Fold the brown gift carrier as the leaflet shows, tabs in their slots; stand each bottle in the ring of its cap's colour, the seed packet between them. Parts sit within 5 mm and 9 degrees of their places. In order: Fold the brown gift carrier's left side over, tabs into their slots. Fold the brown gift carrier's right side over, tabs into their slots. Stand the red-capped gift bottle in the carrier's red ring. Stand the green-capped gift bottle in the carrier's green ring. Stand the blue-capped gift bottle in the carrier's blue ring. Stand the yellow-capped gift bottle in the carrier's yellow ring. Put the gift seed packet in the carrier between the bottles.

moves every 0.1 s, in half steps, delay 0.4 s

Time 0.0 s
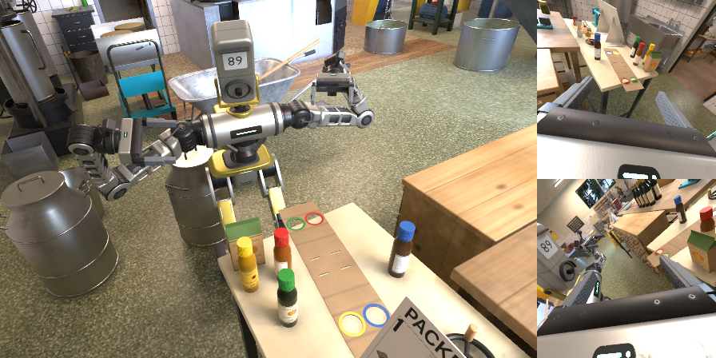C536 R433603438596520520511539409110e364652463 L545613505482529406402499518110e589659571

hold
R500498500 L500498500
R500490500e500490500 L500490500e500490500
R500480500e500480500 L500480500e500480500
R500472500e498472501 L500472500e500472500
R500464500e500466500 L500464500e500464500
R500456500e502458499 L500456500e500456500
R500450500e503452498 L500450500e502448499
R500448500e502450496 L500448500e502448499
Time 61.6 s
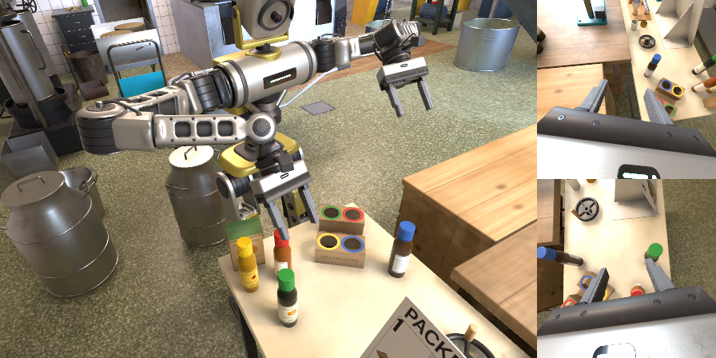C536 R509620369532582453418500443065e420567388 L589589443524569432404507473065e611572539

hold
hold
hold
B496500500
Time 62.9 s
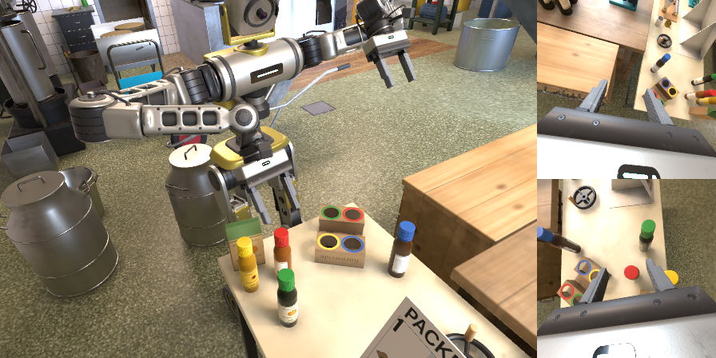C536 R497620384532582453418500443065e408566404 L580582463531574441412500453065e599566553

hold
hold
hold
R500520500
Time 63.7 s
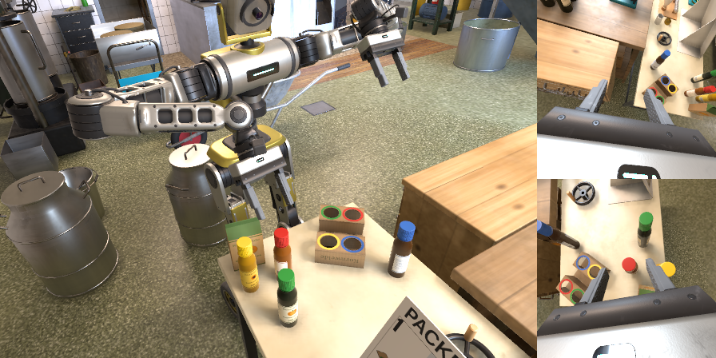C536 R497621384532582453418500443065e408567404 L580582463531574441412500453065e598566553

R500510500
hold
hold
hold
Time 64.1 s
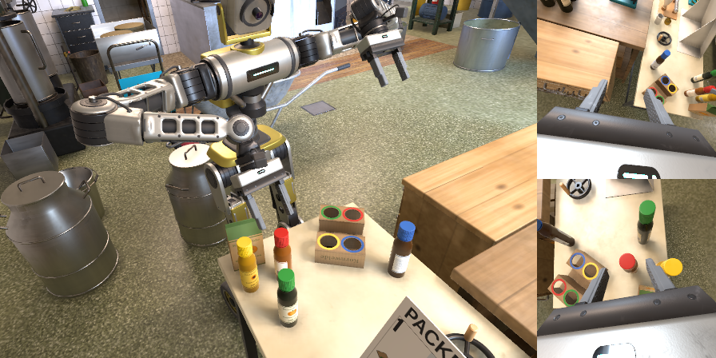C536 R496630385532582453418500443065e409570403 L580582463531574441412500453065e598566553

R508520488
R518542478
R520548474
R517542476e523508490
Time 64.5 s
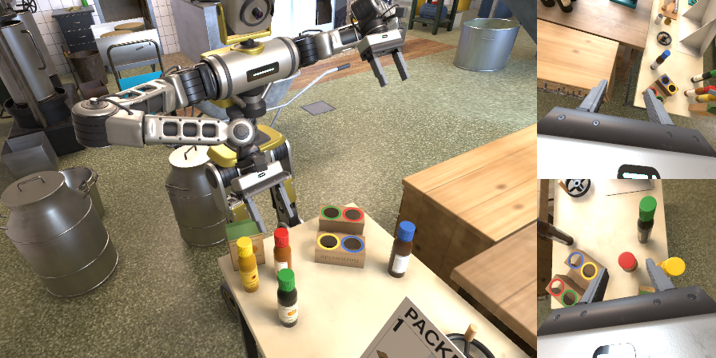C536 R496630385532582453418500443065e409570403 L580582463531574441412500453065e598566553

R513532484e519504492
R510520490e516504495
R503510495
hold
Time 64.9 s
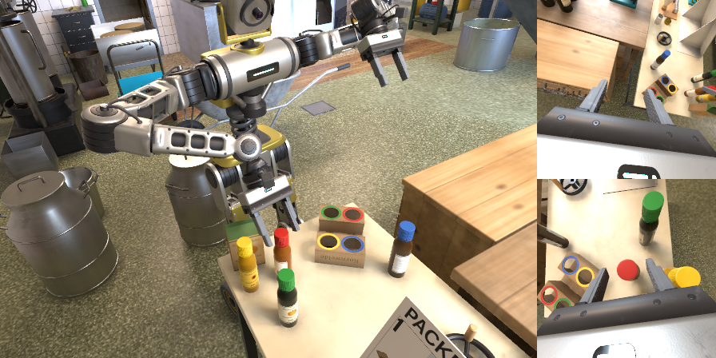C536 R500640380532582453418500443065e414573400 L580582463531574441412500453065e598566553

hold
R500500500500500500460
R500500500500500500460
R500500500500500500460
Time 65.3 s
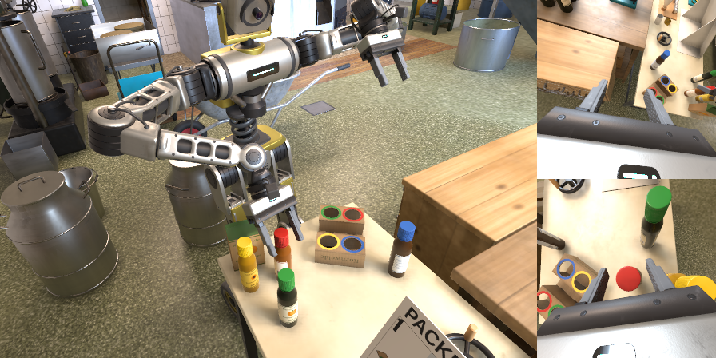C536 R502643378532582453418500443065e416573400 L580582463531574441412500453065e598566553

R501500502500500500467
hold
hold
hold
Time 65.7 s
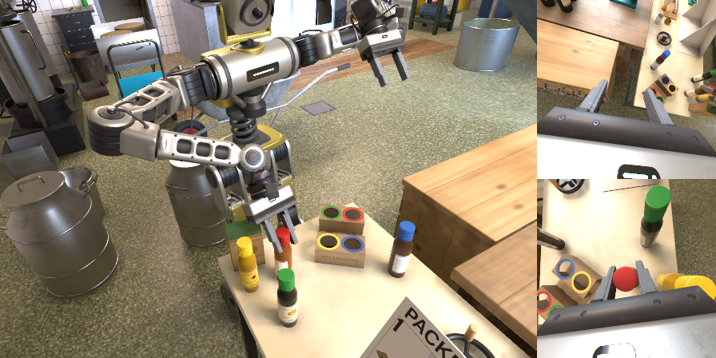C536 R501643378532582453418500443032e416573400 L580582463531574441412500453065e598566553

R500464500
R502430503
R510420515499496498500
R520430535499490498500e501466504
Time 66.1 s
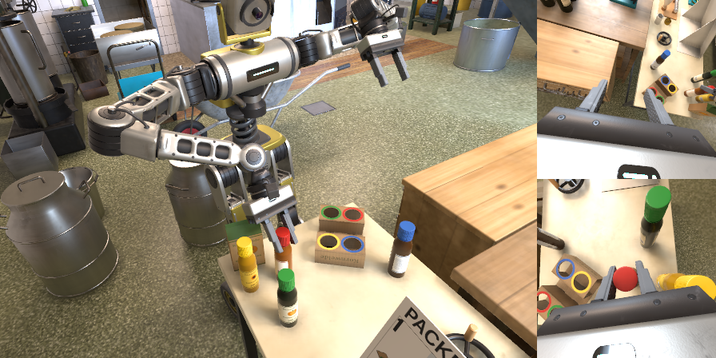C536 R502642378532582453418499443032e416573400 L580582463531574441412500453065e598566553

R534456565500484500500
R552482594500478500500
R567496607500472500500
R579502606500468500500e591484486
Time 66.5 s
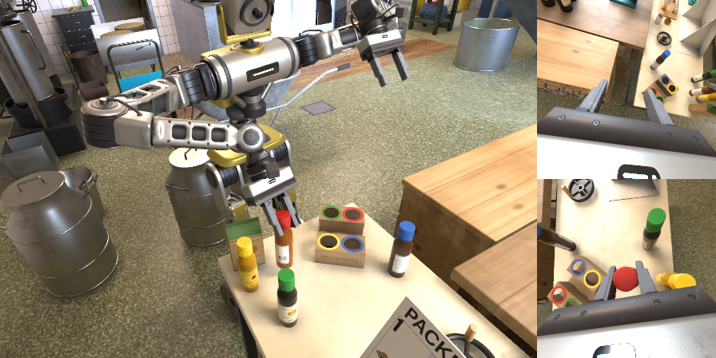C536 R504627382534582454420500440032e415567401 L580582463531574441412500453065e598567553

R595502591500468500500e605484491
R610502574500468500500e614490499
R619502554502470499500e611494509
R618500539502472499500
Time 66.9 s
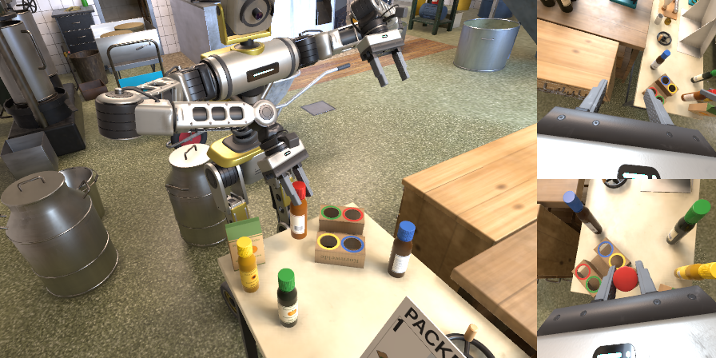C536 R518625404543582462433500425032e430564398 L580582463531574441412500453065e598566553

R598498527502476499500
R573498518499482498500
R540498509499490498500
R516498500
